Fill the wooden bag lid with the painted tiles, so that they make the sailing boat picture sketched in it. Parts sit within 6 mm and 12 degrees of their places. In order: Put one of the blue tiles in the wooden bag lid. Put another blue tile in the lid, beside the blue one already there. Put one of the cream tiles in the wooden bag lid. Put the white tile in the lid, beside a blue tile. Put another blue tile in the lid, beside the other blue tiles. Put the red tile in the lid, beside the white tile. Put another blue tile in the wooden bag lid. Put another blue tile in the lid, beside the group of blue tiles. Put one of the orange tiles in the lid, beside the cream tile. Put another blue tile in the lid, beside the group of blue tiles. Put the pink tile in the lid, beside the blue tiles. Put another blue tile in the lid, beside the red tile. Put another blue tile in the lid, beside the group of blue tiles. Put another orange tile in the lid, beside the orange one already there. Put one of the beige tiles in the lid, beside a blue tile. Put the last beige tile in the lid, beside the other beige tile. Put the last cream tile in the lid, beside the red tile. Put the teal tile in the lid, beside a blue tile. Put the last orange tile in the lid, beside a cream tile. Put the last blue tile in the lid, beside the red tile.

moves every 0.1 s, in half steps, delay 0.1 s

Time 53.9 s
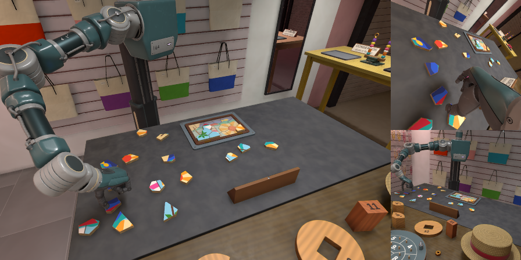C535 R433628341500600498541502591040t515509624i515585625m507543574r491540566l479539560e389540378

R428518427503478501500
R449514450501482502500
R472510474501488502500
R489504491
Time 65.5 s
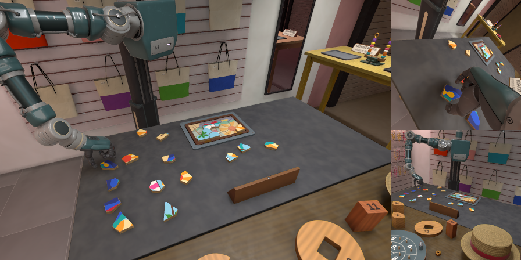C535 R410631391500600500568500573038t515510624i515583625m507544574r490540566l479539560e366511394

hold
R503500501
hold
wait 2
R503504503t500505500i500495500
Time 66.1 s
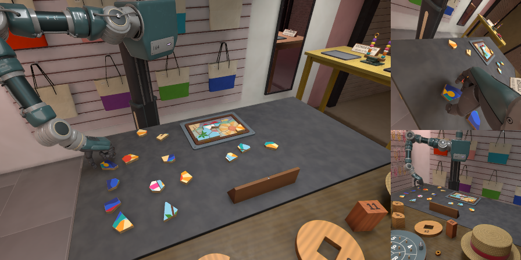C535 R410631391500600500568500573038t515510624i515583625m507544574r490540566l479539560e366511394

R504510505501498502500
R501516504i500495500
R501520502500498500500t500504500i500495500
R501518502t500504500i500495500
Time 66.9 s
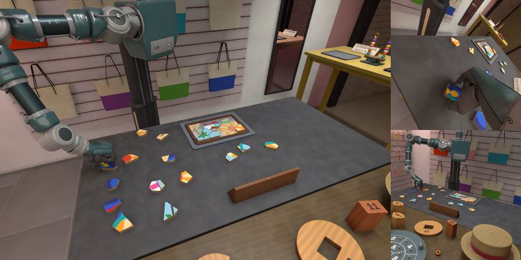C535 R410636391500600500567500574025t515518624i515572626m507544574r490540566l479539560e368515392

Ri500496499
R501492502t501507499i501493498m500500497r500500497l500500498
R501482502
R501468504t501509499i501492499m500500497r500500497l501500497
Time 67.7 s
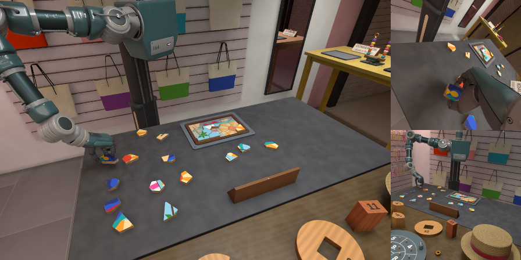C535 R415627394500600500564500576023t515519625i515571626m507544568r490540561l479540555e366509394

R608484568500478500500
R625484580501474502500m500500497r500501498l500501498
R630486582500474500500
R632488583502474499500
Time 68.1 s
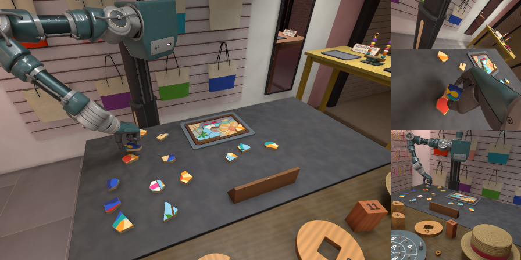C535 R439624409500600500550500587023t515519625i515571626m507544565r490541558l479541553e372519388

R631492584502472499500m500501499r500501499l500501499
R631494584500472500500e591624456
R631496586500474500500e617620460
R633498585500474500500
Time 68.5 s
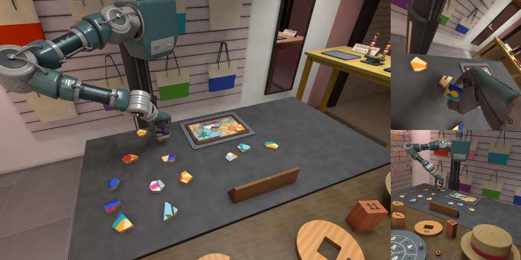C535 R466623426500600500532500595024t515519625i515571626m507545564r490542557l478542552e390545379

R632502588500474500500
R632504588500472500500
R632506588500472500500
R631508586499472498500e672558532
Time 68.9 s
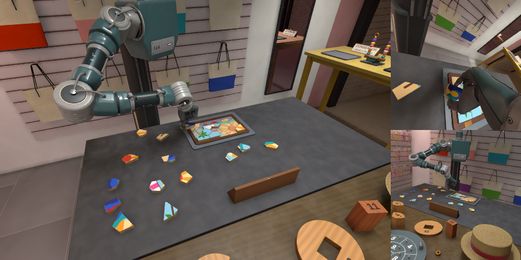C535 R490623441499600500515500599024t515519625i515571626m507545564r490542557l478542552e415562377

R629510587501472497500e668542546
R629514587501472497500e663530562
R629516585501474497500
R616516579499476498500
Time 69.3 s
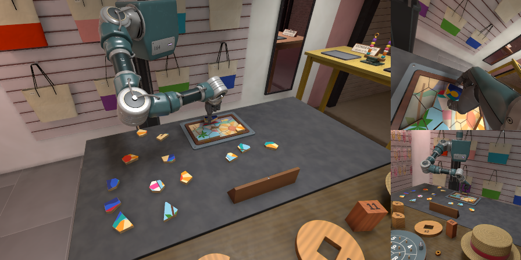C535 R521627460499600500493500600024t515519625i515571626m507545564r490542557l478542552e459573391

R597516566499480498500
R562512544499486498500
R533506522
R511502507499498498500
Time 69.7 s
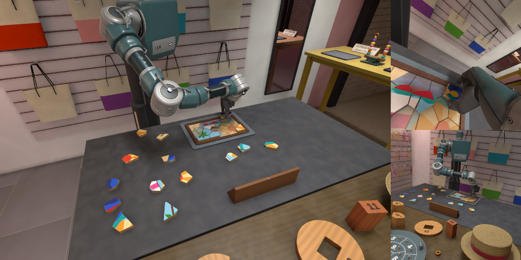C535 R536629470500600500482500598024t515519625i515571626m507545564r490542557l478542552e475573403

hold
hold
hold
hold
hold
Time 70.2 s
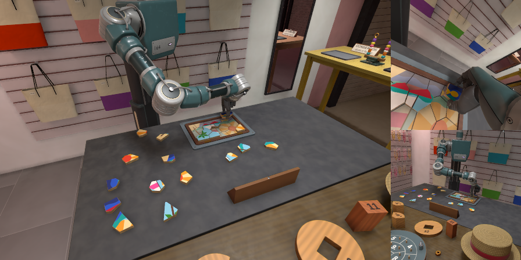C535 R536629470500600500482500598024t515519625i515571626m507545564r490542557l478542552e475573403

hold
R499504504501500497500
R498510505501502496500
R497514503501502496500
R497516503
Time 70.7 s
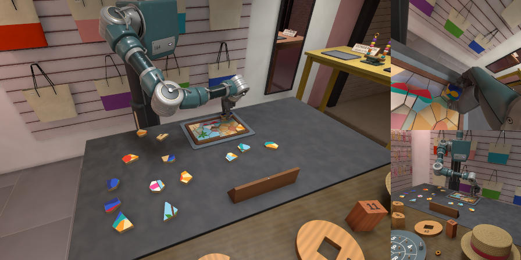C535 R536631470502600500483500599024t515519625i515571626m507545564r490542557l478542552e474574403

R499516503504500501500
R501514502509500501500
R502508499511500501500
R501504497509500501500
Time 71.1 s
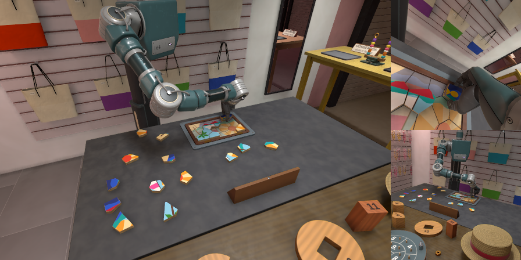C535 R536633471502600506483495598024t515519625i515571626m507545564r490542557l478542552e473576404

hold
R500504500503500501500
hold
hold
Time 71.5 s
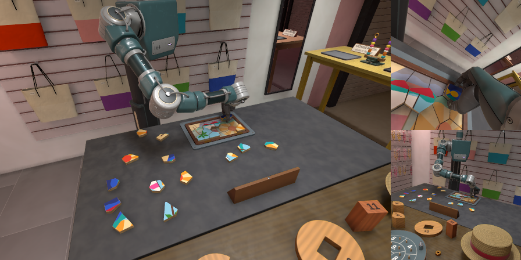C535 R536633470501600509483491598024t515519625i515571626m507545564r490542557l478542552e472577404

Rt500506499i500494499
Rt500502500i500498500
Rt500499500i500501500
Rt500499500i500502500
Rt500498500i500502500
R499502504t500498500i500503500
R499496504t500494500i500508500m500500502r500500501l500499501
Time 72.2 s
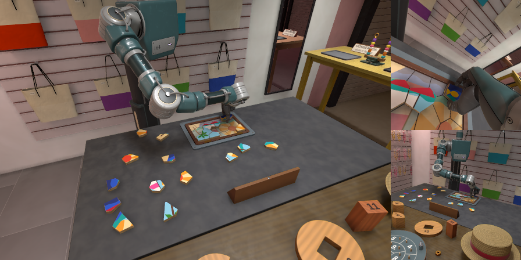C535 R536633470501600509483492598026t515517625i515572626m507545564r490542557l478542552e472577404

R499486504t500491500i500512500m500499505r500500502l500498504
R499472503t500494500i500508500m500500506r500499506l500499503
R499462496t500499500i500503500m500500506l500500503
R499462473498496501500i500499500m500500505l500500503
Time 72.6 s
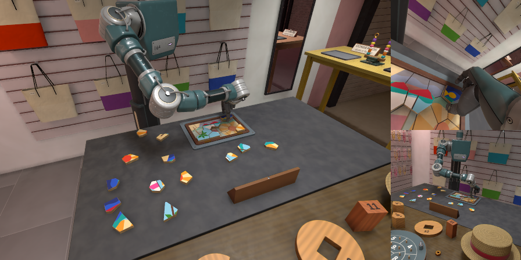C535 R536629470501600508483492598038t515510625i515583626m507544570r490541562l478540555e472575403

R498470446496494501500t500502500m499499504r500500502l500500502e496472470
R497478406496488499500r500500502e488466460
R494484373496484499500l501500501e482464455
R495490351496482501500r500499502l501499502e482464460
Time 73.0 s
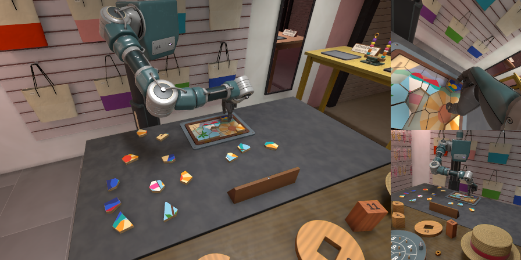C535 R535624451501600506475495597035t515512625i515582626m506543574r490541565l478540557e470569395

R495500345494482502500e489466468
R495512343494482500500e496470476
R493522346494482500500e506472485
R495528362494482500500
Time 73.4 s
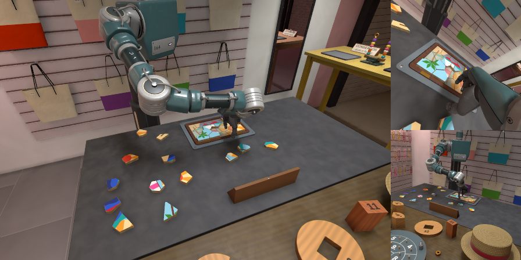C535 R534626418500600503463497593035t515512625i515582626m506543574r490540566l479539559e468563389

R496530385494484500500
R495524425496490499500
R498514463
R498506488
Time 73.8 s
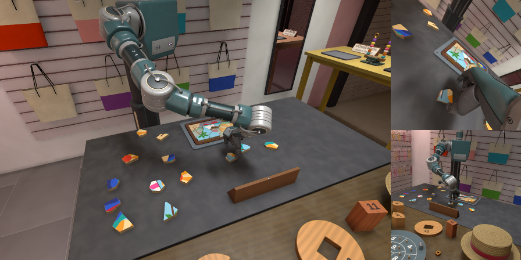C535 R534631400500600501456499590035t515512625i515582626m506543574r490540566l479539559e471561390

R500502500
R501500502498498501500
R501500504
hold
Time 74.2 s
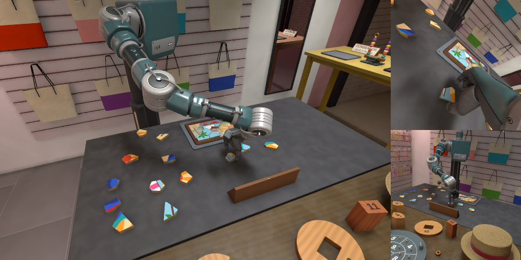C535 R534631400500600500456500590035t515512625i515582626m506543574r490540566l479539559e472561391

hold
hold
R497504503t500504500i500495500
R497510503498498501500
R499516503t500504500i500495500
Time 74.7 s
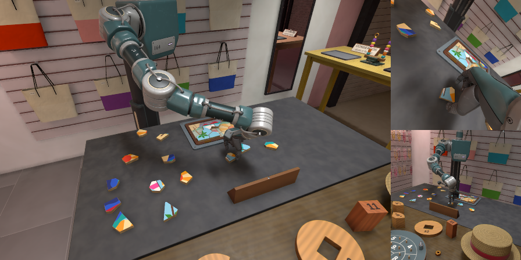C535 R534632400500600500455500589033t515514625i515579626m506543574r490540566l479539559e472561391

R501520504t500504500i500494500
R499518504t500504500
R499512503t500504500i500494500
Rt500504500i500494500
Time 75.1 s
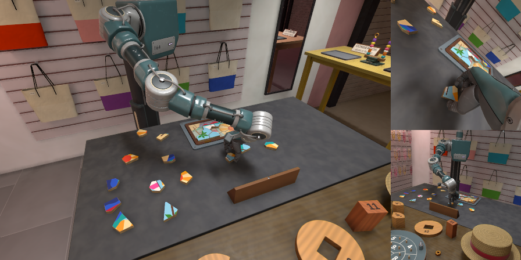C535 R534636400499600500455500589025t515518625i515573626m506543574r490540566l479539559e473562393

Rt500505500i500494500
Rt500505500i500493500
Rt500504499i500495499
R499492504t501508498i501492497m501500497r500500497l500500498
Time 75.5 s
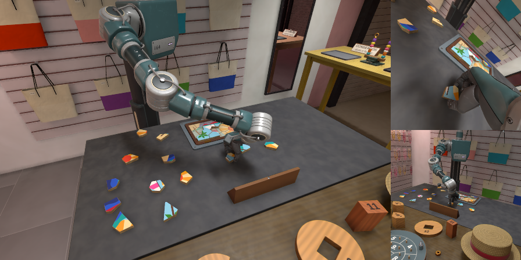C535 R534636400499600500455500589021t515520625i515570626m506543574r490540566l479539559e473562393

R499482504
R499466504t501510498i501490498m500500497l501500497
R498458507m500500497r500500497
R497460522500504500500m500500497l501501498
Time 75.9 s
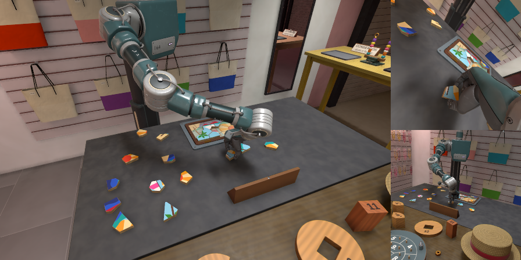C535 R534631400500600499455500589020t515521624i515569625m506543570r490540563l479539556e471561390

R496470544500508500500m500500497r500500497l500500498e482496485
R495480572500514500500e476504487
R495486595500520500500t500509499m500500497r500501497l500500498e476514491
R492496613500524500500e477526500
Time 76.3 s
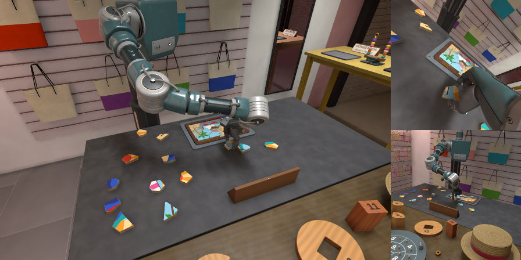C535 R533626413500600499463501593020t515521624i515569626m506543567r491540560l479539554e466561387

R492506617502526499500e481530507
R491514609502524499500i501491498m500501499r499501499l500501499
R494518593500520500500
R496514563500512500500
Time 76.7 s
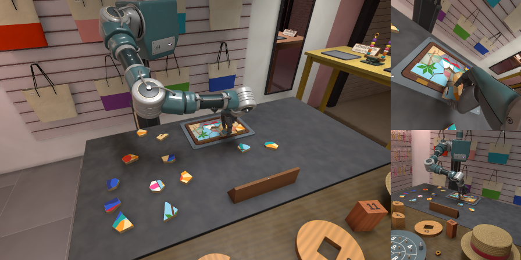C535 R531628435500600499479501598021t515521625i515569626m506544565r490541558l479540553e463567389

R499508534502506499500
R498504513
hold
hold
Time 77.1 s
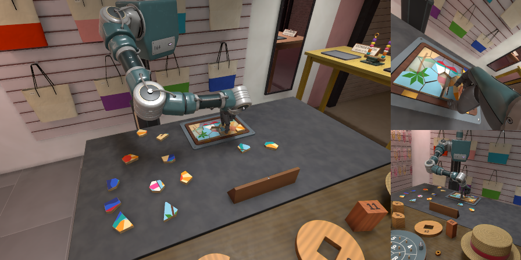C535 R531629439500600500482500598021t515521625i515569626m506544565r490541558l479541553e463569390

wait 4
R499502504499500503500
R499504504
R501508504499500503500
R501510502
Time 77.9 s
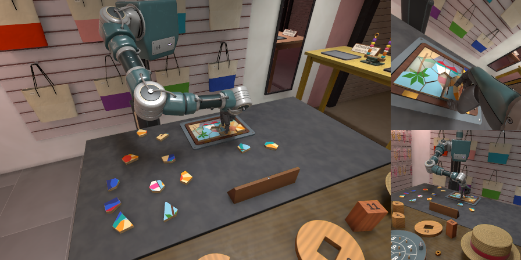C535 R531630440499600500482500598021t515521625i515569626m506544565r490541558l479541553e464569391

R499512503
R499514503
R499512504496500499500
R500510506489500498500
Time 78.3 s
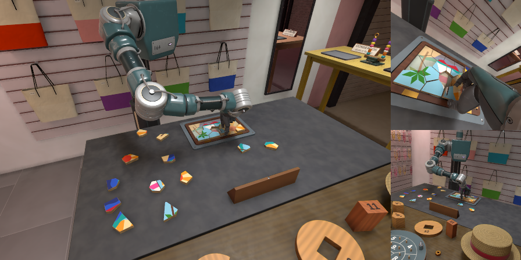C535 R531633439498600500482500598021t515521625i515569626m506544565r490541558l479541553e464570392

R498506507487500498500
R498504507489500498500
hold
R499500503497500499500
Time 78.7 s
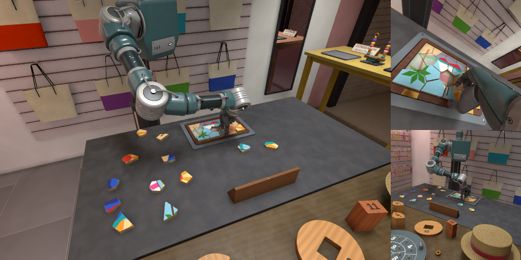C535 R531634440500600492482508598021t515520625i515569626m506544565r490541558l479541553e464570392

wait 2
Rt500507499i501493499r500501499
Rt500502500i500498500r500501500
Rt500499500i500501500r500499500
Rt500499500i500501500r500499500
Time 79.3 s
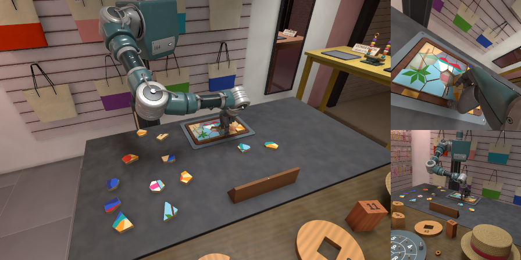C535 R531634440500600491482509598022t514520625i515569626m506544565r490542558l479541553e464570392

Rt500498500i500502500
Rt500498500i500503500
R501494504t500495500i500508500m500500502r500500501l500500501
R501484504t500491499i500515499m500499505r500500503l501498503
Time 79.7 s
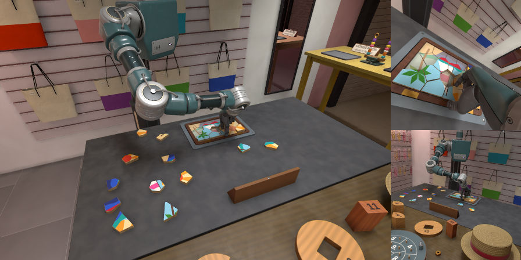C535 R531634440500600491482509598027t514517625i515573626m506544565r490541558l478541553e464570392

R499470503t500490499i500515499m500500506
R494462500t500493500i500508500m500500506l500499504
R477466493500506500500t501497500m500500505r500500502l500500503
R452474485500512500500r500500502l500500503
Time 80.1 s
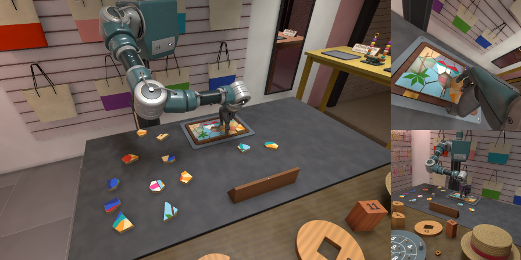C535 R529627439500600491483509598043t514507624i515586625m506544572r490541561l478539557e462567389

R417480469502520499500r500500502e409488451
R388484458503524501500r500500502l500500502e375482444
R371486451504528501500r500500502e350476450
R367490451504530501500r500500502e339468462
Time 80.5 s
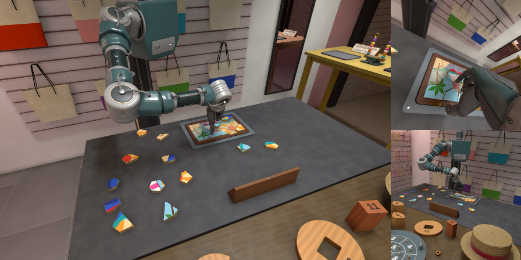C535 R508623431499600493500507600042t515507624i515586626m506543574r490541564l478539559e438564378

R366494449502532499500r500500502
R366498449502532499500
R366502449502532499500
R365506447504530501500
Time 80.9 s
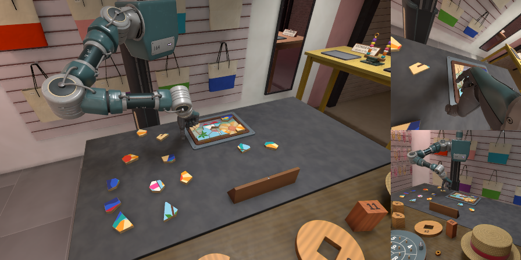C535 R480623420499600495523505597042t515507624i515586626m506543574r490541566l478539560e403553376

R365512447504530501500
R365516447502532499500
R365520447502532499500
R368522448501530497500
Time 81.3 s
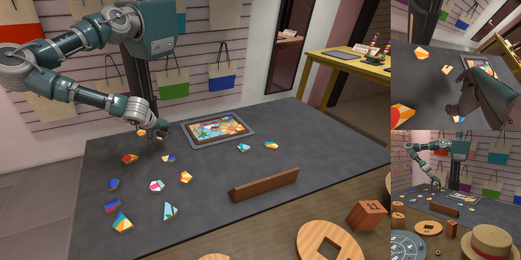C535 R452626409499600499544502590042t515507624i515586626m506543574r490541566l478539560e378531383

R382524452499528498500
R400524461500524500500
R434518474500514500500
R466510488500506500500
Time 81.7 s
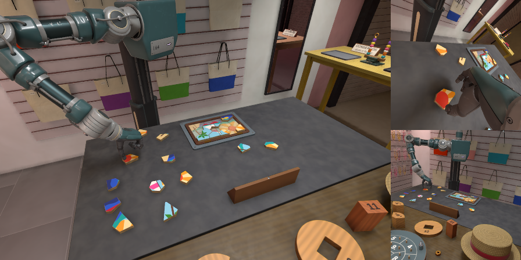C535 R432631400500600500559500581042t515507624i515586626m506543574r490541566l478539560e371518388

R490504497500502500500
hold
hold
hold
hold
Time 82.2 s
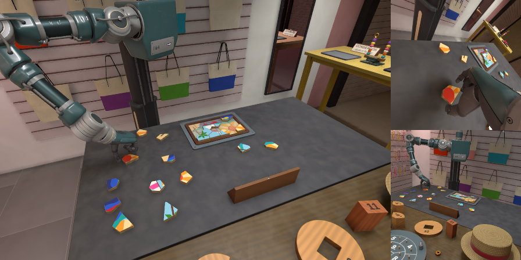C535 R430631399500600500559500581042t515507624i515586626m506543574r490541566l478539560e371517388

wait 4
R501504504t500505500i500496500
R504508505502498499500
R502516506t500505500
R501520504t500504500i500496500
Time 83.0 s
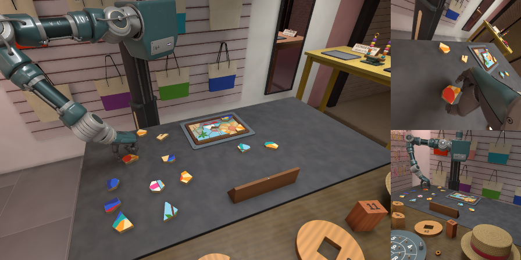C535 R431633400500600501559499581036t515511624i515582626m506543574r490541566l478539560e372519388

R501518502t499504500i500496500
R501512502t500504500i500495500
Rt500504500i500495500
Ri500494500
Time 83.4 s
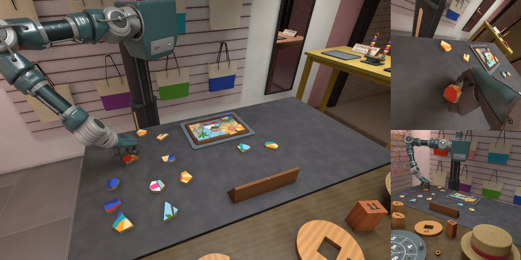C535 R431636400500600501559499581030t515516624i515578626m506543574r490541566l478539560e372522387

Rt500504500i500494500
R501498502t500502500i500496499
R501492502t501507499i501493498m500500498r500500498l501501498
R501482502m500500497r500500497
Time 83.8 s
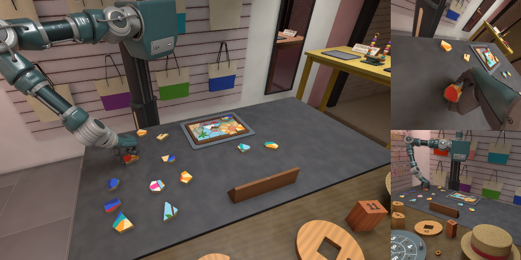C535 R431636400500600501559499581028t515516624i515575625m506543574r490541565l478539559e372521387

R501468504t501509499i501493499m500500497l501501497
R506458506500498500500t500508499m500500497r500500497
R525460512m500500497r500500497l500500498
R548470524500496500500i501492499m500500497l500500498
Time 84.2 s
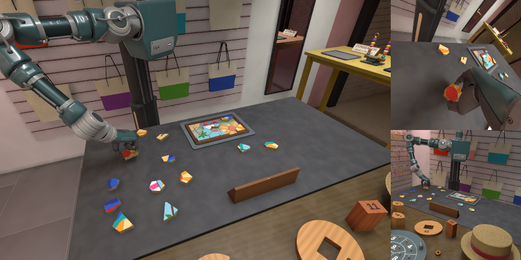C535 R432628401500600501558499582027t515517624i515575625m507544569r490541562l479540556e371517389

R581478540501492502500m500500497r500500497l500500498
R609482553501490502500
R626484560500488500500m500500497r500501498l500501498
R632486563500488500500e562602466
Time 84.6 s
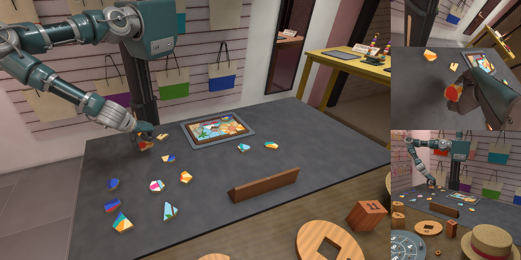C535 R452624410500600500552500585027t515517624i515575625m507544566r490541559l479540554e377529384

R634488564500488500500e585604464
R634492564500488500500m500501499r499501499l500501499e607602467
R634496564500490500500
R635498566502490499500
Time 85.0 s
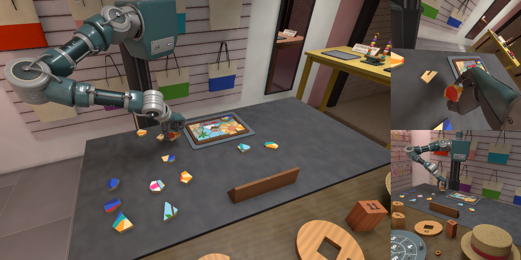C535 R480623422499600500544500590027t515517624i515575625m507544564r490542558l478542553e398551377

R635500566501488497500
R633504566499488498500
R633508566499488498500e648552519
R632512564499488498500
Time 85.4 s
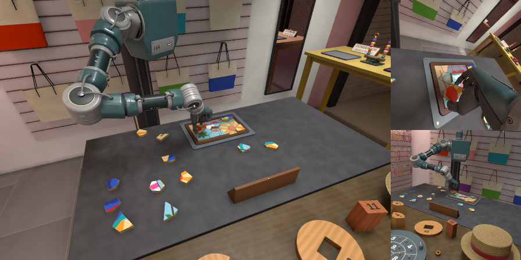C535 R508624435499600500537500593027t515517624i515575625m507544564r489542558l478542552e429566379

R634514564499488498500
R630518563499488498500
R619518556499488498500
R599516548499490498500
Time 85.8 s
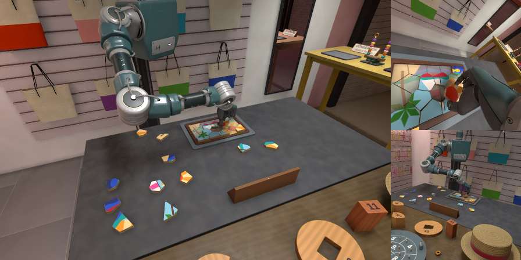C535 R535627448499600500528500596027t515517624i515575625m507545564r489542558l478542552e458572390

R564512533499494498500
R532508519
R511502507
hold
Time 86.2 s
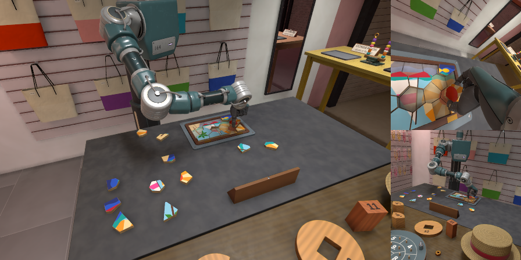C535 R545629452500600500526500597027t515517624i515575625m507545564r489542558l478542552e467573396

R501500502
hold
hold
hold
hold
